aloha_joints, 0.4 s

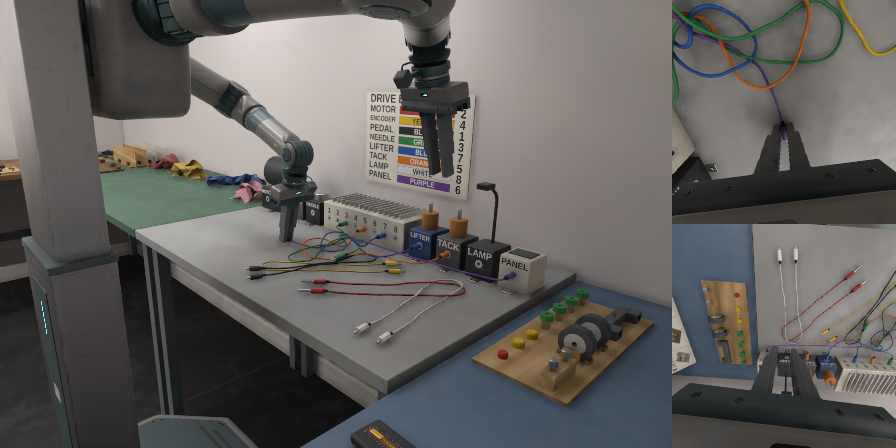R joints 100 91 -108 127 -104 74 -137, 449 -500 294, 24 -1 -97, 8 100 0, 23. L joints 66 13 -110 96 -117 82 6, 469 56 16, -2 23 -97, -100 -8 0, 13. Torso joints 875. Base. Camera -339 -1077 460, 64 72 -28, 75 -66 0
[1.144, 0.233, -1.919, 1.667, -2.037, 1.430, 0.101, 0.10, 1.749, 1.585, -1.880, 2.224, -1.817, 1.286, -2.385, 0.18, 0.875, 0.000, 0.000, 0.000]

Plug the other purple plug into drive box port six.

[1.274, 0.141, -1.918, 1.699, -1.963, 1.477, -0.116, 0.00, 1.749, 1.586, -1.880, 2.222, -1.817, 1.284, -2.387, 0.18, 0.875, 0.000, 0.000, 0.000]
